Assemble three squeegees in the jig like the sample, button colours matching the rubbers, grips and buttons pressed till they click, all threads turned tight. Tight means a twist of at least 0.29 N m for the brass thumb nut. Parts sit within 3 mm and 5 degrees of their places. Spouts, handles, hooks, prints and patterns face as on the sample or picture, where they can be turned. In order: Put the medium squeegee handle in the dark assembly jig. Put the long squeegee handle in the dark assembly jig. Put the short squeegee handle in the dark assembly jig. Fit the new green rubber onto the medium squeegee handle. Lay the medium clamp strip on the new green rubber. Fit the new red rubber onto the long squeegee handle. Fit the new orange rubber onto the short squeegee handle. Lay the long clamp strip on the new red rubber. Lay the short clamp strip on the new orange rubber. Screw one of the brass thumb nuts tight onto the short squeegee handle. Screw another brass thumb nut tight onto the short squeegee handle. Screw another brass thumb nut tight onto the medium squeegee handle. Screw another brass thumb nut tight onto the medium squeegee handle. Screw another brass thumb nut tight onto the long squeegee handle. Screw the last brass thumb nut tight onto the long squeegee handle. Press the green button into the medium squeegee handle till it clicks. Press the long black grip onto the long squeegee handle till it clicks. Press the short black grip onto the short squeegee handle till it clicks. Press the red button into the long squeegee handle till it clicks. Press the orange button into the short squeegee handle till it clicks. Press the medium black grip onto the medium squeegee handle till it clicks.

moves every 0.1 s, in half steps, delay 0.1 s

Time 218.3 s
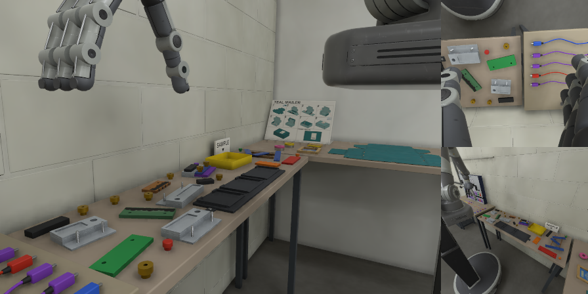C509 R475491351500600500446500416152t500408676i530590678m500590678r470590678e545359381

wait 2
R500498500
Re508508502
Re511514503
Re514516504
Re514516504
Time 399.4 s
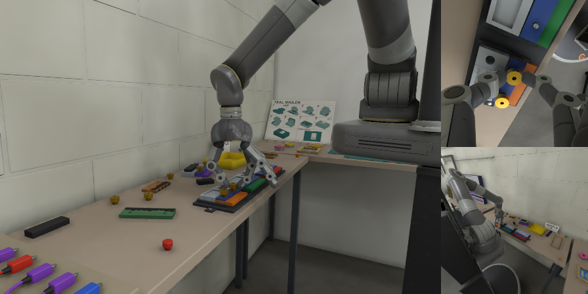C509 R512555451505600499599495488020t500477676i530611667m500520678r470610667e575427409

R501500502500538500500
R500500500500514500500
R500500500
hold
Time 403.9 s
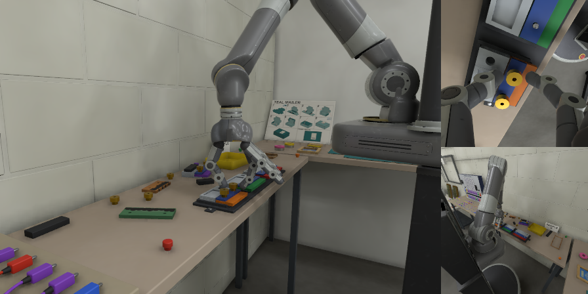C509 R512555451505600499599495487032t500471676i530625657m500527678r470625657e565411481

R500500500500506500500
R500500500500510500500t500505500m500494500
R500500500500518500500t500505500m500495500
R500500500500536500500t500503499i500498502m500495498r500499501
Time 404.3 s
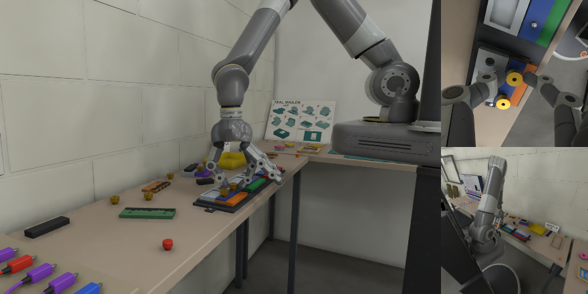C509 R512555451505600499598495482023t500475676i530625657m500522679r470625657e565411480

R500500500500558500500i500493506m500495498r500496503
R500500500500584500500t500503499i500493506m500493498r500494505
R500500500500602500500i500494505r500495504
R500498500500610500500t500503499i500495504r500493506
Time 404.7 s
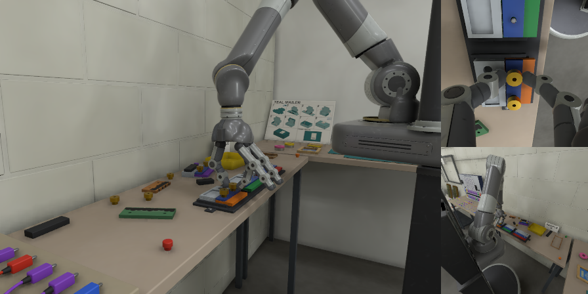C509 R512556451504600497581495442020t500477676i530619661m500520678r470621660e566410478

R500500500500614500500i500496503r500493505e514488464
R501500502500614500500i500497502m500495498r500496503
R500498500500612500500
R501500502500610500500i500497502r500498501
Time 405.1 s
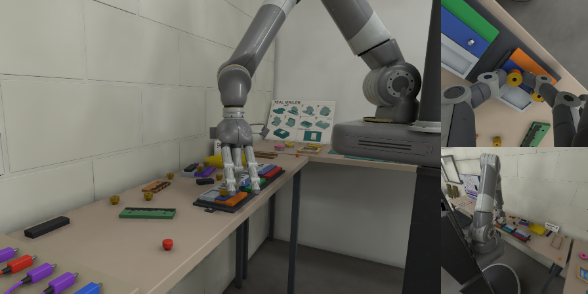C509 R512556451501600495519495402019t500477676i530615665m500520678r470614666e569407471

R501500502500610500500
R500500500500610500500
R500500500500608500500e511496450
R498500501500606500500
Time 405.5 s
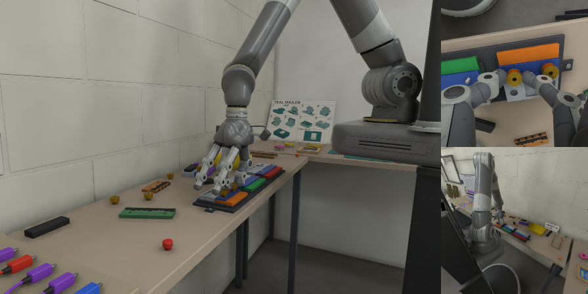C509 R512556451497600496430495428019t500477676i530612667m500520678r470611667e571406462

R500500500502606499500
R500500500502608499500
R500500500501610502500
R500500500501612502500
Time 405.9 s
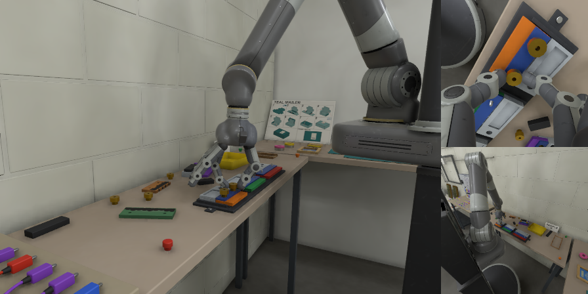C509 R512556451495600500400495503019t500477676i530612667m500520678r470611667e573406451

R500500500500612500500
R500500500500612500500
R501500502500612500500e505518440
R501500502500612500500
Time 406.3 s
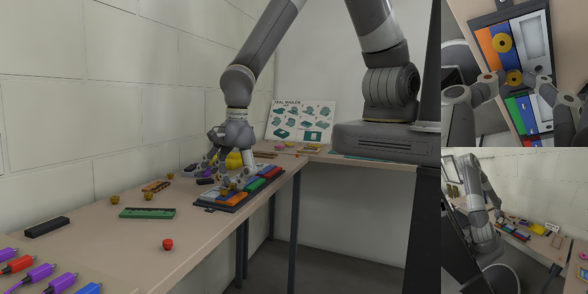C509 R512556451497600504438495578019t500477676i530612667m500520678r470611667e574408440

R500500500502610499500
R500500500502610499500
R500500500500612500500
R501500502500612500500
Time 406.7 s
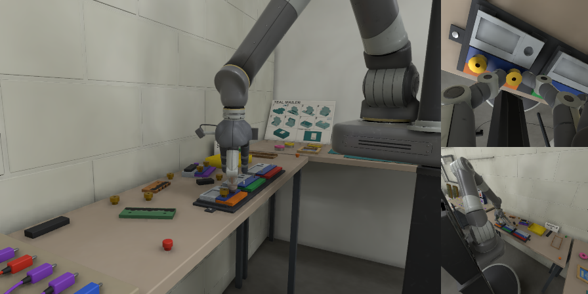C509 R512556451501600505519495598019t500477676i530612667m500520678r470611667e575414427

R501500502500612500500
R500500500500612500500
R500500500500612500500
R500500500502612499500
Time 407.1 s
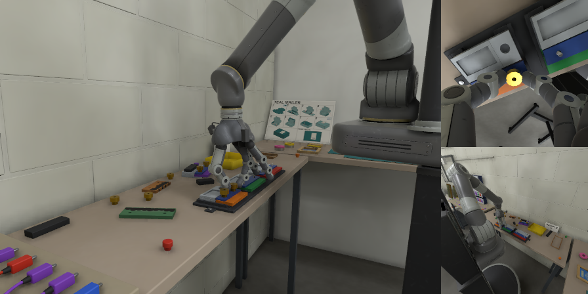C509 R512556451505600502587495548019t500477676i530612667m500520678r470611667e574420417

R500500500502610499500
R500500500500590500500
R499500503500566500500
R499500503500538500500
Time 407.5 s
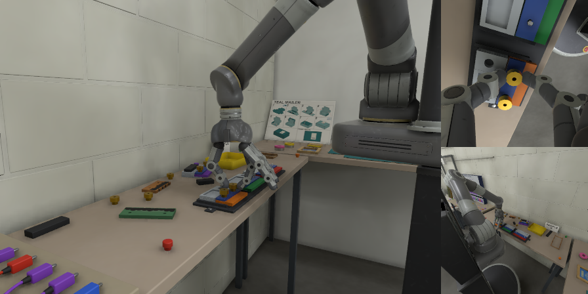C509 R512556451505600498595495471020t500477676i530612667m500520678r470611667e575428407

hold
hold
R500500500500492500500i500499501m500496499r500499501
R500500500500484500500t500501500i500499500m500498500r500499500
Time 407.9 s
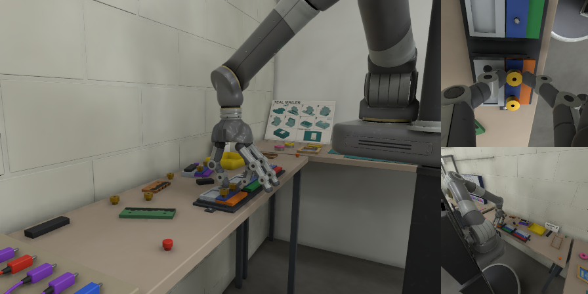C509 R512556451505600498589495455020t500477676i530612667m500520678r470611667e575430406

R500500500500466500500t500499500i500500499m500501500r500500499
R500500500500442500500t500498500i500501499m500502500r500501499
R500500500500416500500t500497500m500503500
R501500502500396500500t500496500m500504500
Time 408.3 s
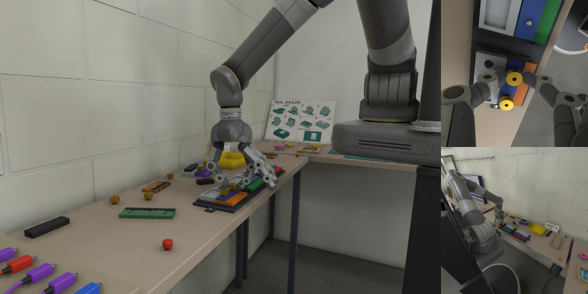C509 R512556451505600499598495480022t500476676i530611667m500521678r470611667e574427409

R503498501500388500500t500495500i500505497m500505500r500505497
R502498499500388500500t500497500i500509494r500508494e503466542
R500500500500388500500i500509493r500509493
R500500500500388500500i500506494r500508494
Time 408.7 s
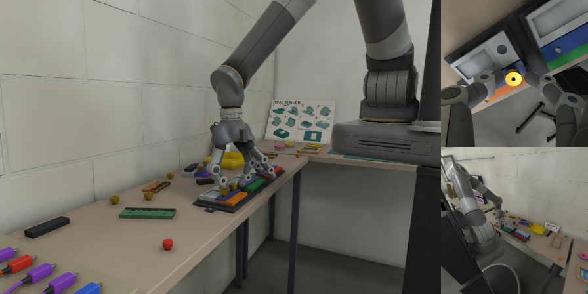C509 R512556451504600503580495560032t500471676i530617663m500526678r470616664e575419418

R500498500500388500500i500504496
R502498499500388500500i500503497r500503498
R502500499500388500500
R501500502500388500500
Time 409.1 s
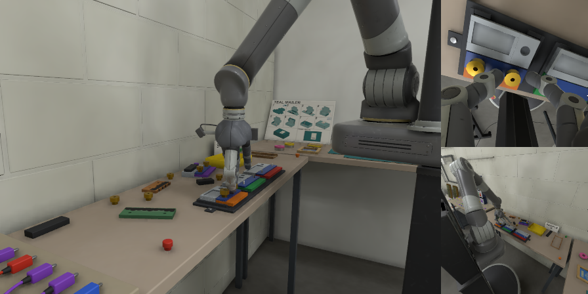C509 R512556451500600506506494600033t500471676i530623658m500527678r470624657e575412429

R501500502499388498500i500501499r500501499
R503500501499390498500
R500500500500390500500e497486550
R500498500500388500500
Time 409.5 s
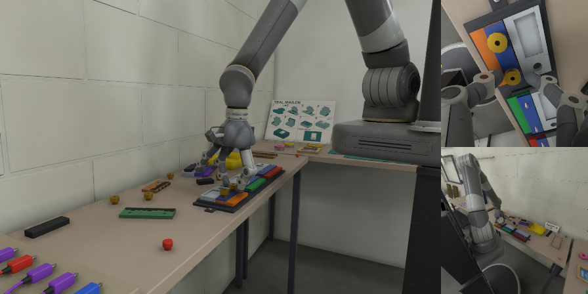C509 R512556451496600504427495569033t500471676i530624657m500527678r470623658e574408442

R501498502499390498500r500502498
R501500502499392498500
R500500500498394501500
R500500500498394501500e493498543
